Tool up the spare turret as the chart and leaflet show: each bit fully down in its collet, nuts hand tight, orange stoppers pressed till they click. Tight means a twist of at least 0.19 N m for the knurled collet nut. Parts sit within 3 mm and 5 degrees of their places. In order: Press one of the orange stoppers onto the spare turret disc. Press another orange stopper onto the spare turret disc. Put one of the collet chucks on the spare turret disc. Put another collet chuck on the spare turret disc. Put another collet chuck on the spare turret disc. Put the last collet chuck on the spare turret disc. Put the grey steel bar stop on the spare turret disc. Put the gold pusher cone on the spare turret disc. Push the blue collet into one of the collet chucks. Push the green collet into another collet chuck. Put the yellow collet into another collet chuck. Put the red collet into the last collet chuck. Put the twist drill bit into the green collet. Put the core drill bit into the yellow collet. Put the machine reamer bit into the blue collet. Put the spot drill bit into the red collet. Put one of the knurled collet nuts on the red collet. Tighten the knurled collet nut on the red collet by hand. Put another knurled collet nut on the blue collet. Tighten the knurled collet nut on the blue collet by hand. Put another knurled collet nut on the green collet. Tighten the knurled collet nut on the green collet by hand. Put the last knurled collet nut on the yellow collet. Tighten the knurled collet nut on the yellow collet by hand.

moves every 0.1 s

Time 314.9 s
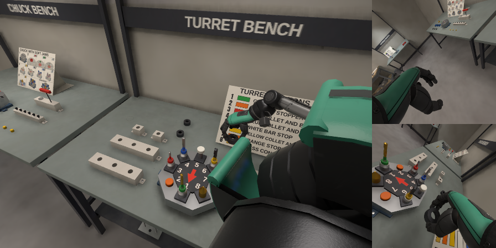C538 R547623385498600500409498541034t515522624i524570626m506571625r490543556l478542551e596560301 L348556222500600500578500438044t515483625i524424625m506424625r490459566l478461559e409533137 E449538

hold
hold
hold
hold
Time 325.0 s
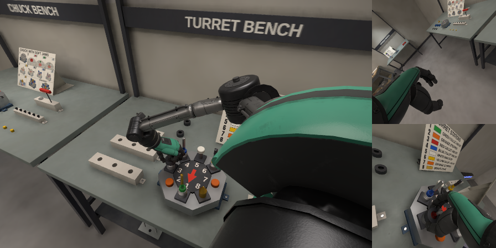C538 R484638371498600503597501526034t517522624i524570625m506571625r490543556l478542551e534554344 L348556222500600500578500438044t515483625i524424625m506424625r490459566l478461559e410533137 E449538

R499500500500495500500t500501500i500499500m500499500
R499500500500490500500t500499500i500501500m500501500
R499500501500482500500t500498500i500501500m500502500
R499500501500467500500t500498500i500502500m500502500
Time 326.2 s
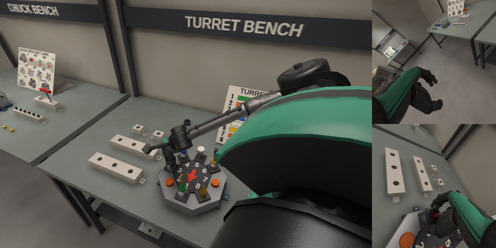C538 R483638370499600498455502589044t516517624i524576626m506576626r490541562l478540555e565543339 L348556222500600500578500438044t515483625i524424625m506424625r490459566l478461559e410533137 E449538

R502501499500456501500r500500502
R502501500499461500500t499501500r500500502l500500504
R501500501499468500500r500500502l500500502
R500499502500475501500
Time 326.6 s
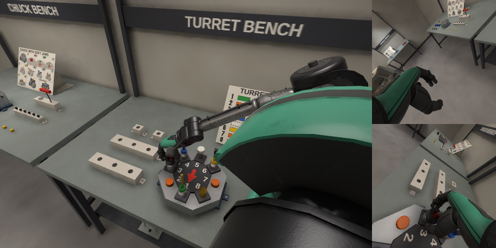C538 R484639369501600497419502558044t515518624i524576626m506576626r490541564l479539559e570541336 L348556222500600500578500438044t515483625i524424625m506424625r490459566l478461559e410533137 E449538

R500499501500478501500r500499501
R501499500500479500500r500499501
R501500500499478500500
R501500500499476500500
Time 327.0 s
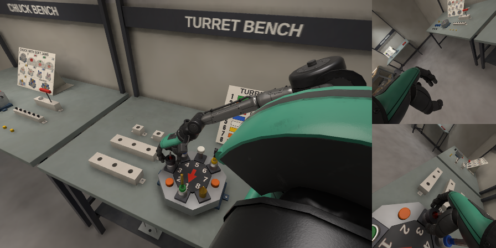C538 R484638369501600497405502531043t515518624i524576626m506576626r490540566l479539559e569541336 L348556222500600500578500438044t515483625i524424625m506424625r490459566l478461559e410533137 E449538

R500500500500475500500
R500500499500475500500
R500499499500475500500
R500499500499467500500
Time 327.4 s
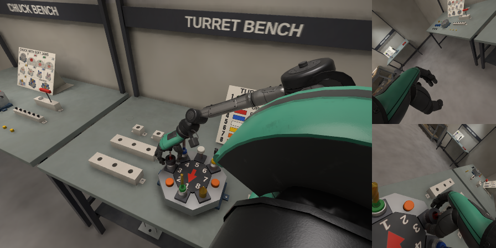C538 R484638369502600498401502490043t515518624i524576626m506576626r490540566l479539559e566543338 L348556222500600500578500438044t515483625i524424625m506424625r490459566l478461559e410533137 E449538

R500500500499455500500
R500500500499446500500e462512513
R500500501499443500500
R500499501500443500500
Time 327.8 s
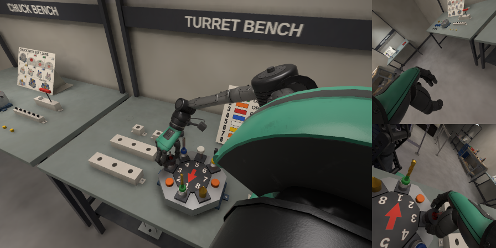C538 R484638370502600499435501424044t515518625i524576626m506576626r490540566l479539559e552547343 L348556222500600500578500438044t515483625i524424625m506424625r490459566l478461559e410533137 E449538

R501500500500444499500e449510508
R501500501500444498500
R501499502500443498500
R501500501500443498500
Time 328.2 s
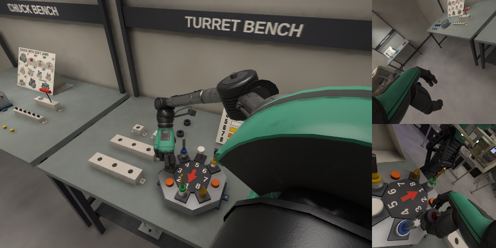C538 R485638370501600501510501401044t515517625i524576626m506576626r490540566l479539559e533552345 L348556222500600500578500438044t515483625i524424625m506424625r490459566l478461559e410533137 E449538

R500499501500443498500e468499498
R500499502501450499500
R500499502501461499500
R501500502501476499500
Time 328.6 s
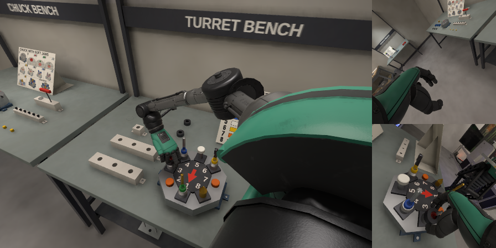C538 R485638370500600502564501423044t515518625i524576626m506576626r490540566l479539559e524551344 L348556222500600500578500438044t515483625i524424625m506424625r490459566l478461559e410533137 E449538

R500500501
R501500500501498499500
hold
Rt500501500i500498500m500499500
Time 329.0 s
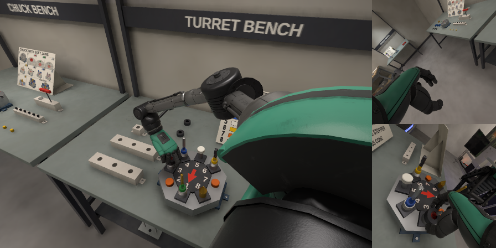C538 R485638370501600503571502430044t515518625i524576626m506576626r490540566l479539559e523550344 L348556222500600500578500438044t515483625i524424625m506424625r490459566l478461559e410533137 E449538

R500499501500501500500t500505500i500494500m500495500
R500499500500503500500
R500500500500507500500t500505500i500494500m500495500e499498500
R501500500500513500500t500501500i500498500m500499500
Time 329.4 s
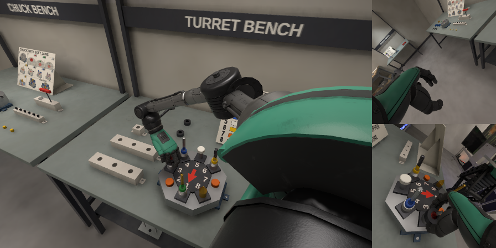C538 R485638371501600503566501425037t514520625i524570626m506572626r490540566l479539559e523550344 L348556222500600500578500438044t515483625i524424625m506424625r490459566l478461559e410533137 E449538

R500500499500525500500t501509499i499496499m500496499
R501501499500541500500t502516496i499493498m500493497r500500497l500500497
R500500499500551501500t503521495i499491498m500490497l501500497
R501500499500554501500r500500497e531498502
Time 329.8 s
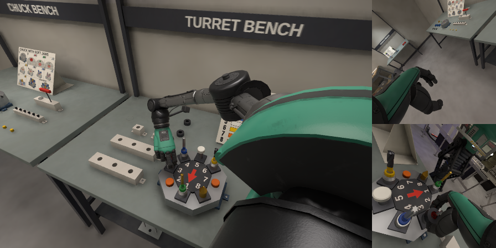C538 R485638370503600502522501402035t514521624i524569625m506572625r490540563l479539557e528552344 L348556222500600500578500438044t515483625i524424625m506424625r490459566l478461559e410533137 E449538

R501500498501554501500t503521495i498490498r500500497l501501498
R500500498501554500500m499490497l500500498
R500500498500554501500r500500497l500500498
R500500498500555501500i499491498r500500497l500500498e549488493
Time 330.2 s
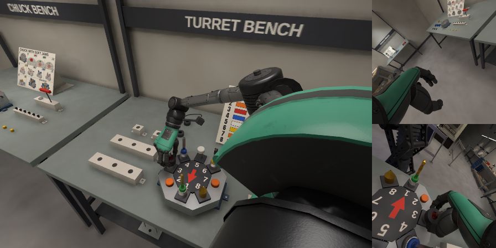C538 R484638370504600500447502415034t514521624i524569626m506571625r490540560l479539555e545550344 L348556222500600500578500438044t515483625i524424625m506424625r490459566l478461559e410533137 E449538

R500500498501555501500
R500501498501554501500r500501498l500501498
R500500498501549501500
R500500499501542501500
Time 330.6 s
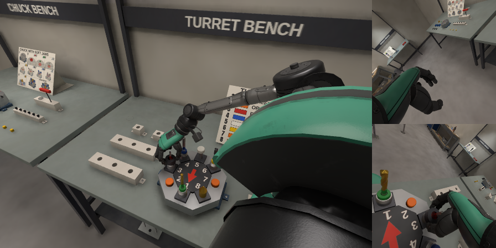C538 R484638370502600498402502483034t513521624i524569626m506571625r490541558l479540552e563544339 L348556222500600500578500438044t515483625i524424625m506424625r490459566l478461559e410533137 E449538

R500501499501536501500t505521495r499501499l500501499
R500501499501532501500
R500500498500527500500
R500500498500523500500r500501499l500501499
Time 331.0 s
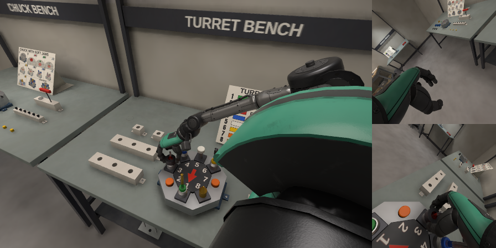C538 R484638370501600497402501522034t514521624i524569626m506571625r490541557l478541552e569542337 L348556222500600500578500438044t515483625i524424625m506424625r490459566l478461559e410533137 E449538

R500501498500522500500
R500500498501522500500
R500500498501523500500
R499500498501526500500
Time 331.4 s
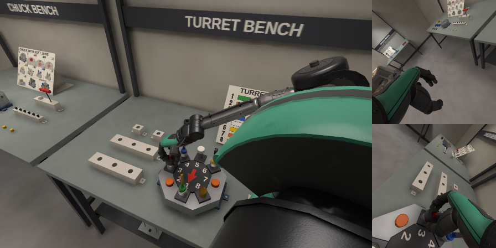C538 R484638370499600497417501556034t514522624i524569626m505572625r490542556l478542551e571541335 L348556222500600500578500438044t515483625i524424625m506424625r490459566l478461559e410533137 E449538

R499500499500528500500
R499500499501528500500
R499500499501535500500e487504507
R498500500501546500500
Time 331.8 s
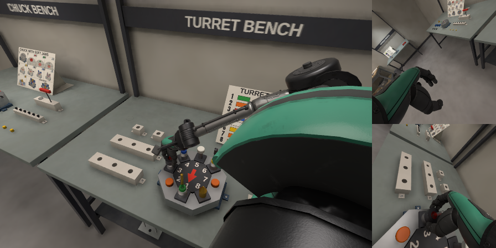C538 R484638370498600497452501588034t515522624i524569626m506571625r490542556l478542551e568543337 L348556222500600500578500438044t515483625i524424625m506424625r490459566l478461559e410534137 E449538

R498499500501553500500
R498499500501554500500
R498499500501554500500e460512513
R499499500500554500500
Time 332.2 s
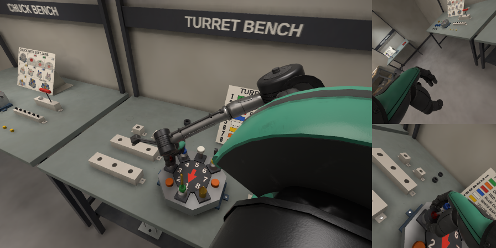C538 R484639370496600499518501598034t515522624i524569626m505571625r490542556l478542551e555547342 L348556222500600500578500438044t515483625i524424625m506424625r490459566l478461559e410533137 E449538

R499499501500554499500
R499499500500555499500
R500499500500555499500e461511503
R500499500500554500500
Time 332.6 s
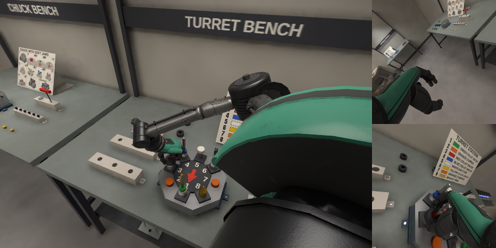C538 R484639371497600502588502548034t515522624i524569626m505571625r490542556l478542551e540552344 L348556222500600500578500438044t515483625i524424625m506424625r490459566l478461559e410533137 E449538

R500499500500546499500
R500499500500536499500t503520495i498489497r500501499
R500499500500521500500
R500499500500509500500
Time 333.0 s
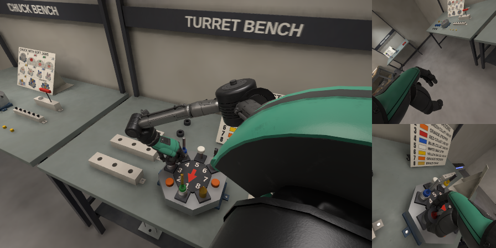C538 R484639371498600503600501506034t515521624i524569626m505571625r490543556l478542551e532556343 L348556222500600500578500438044t515483625i524424625m506424625r490459566l478461559e410533137 E449538

Rt503517496i498491498m501492498
hold
Rt503518496
Rt503520495i499489497m500490497
R500499500500499500500t502513497i499493498m500493498
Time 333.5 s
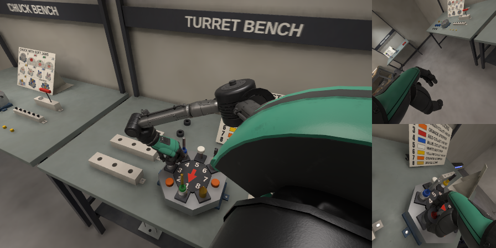C538 R484638371499600503600501506034t515522624i524570626m506572626r490543555l478542551e531556343 L348556222500600500578500438044t515483625i524424625m506424625r490459566l478461559e410533137 E449538

R500499500500497500500t500503500i500498500m500498500
R500499500500495500500t500499500i500501500m500501500
R499499500500490500500t500499500i500502500m500502500
R499500500500481500500t500498500i500502500m500502500
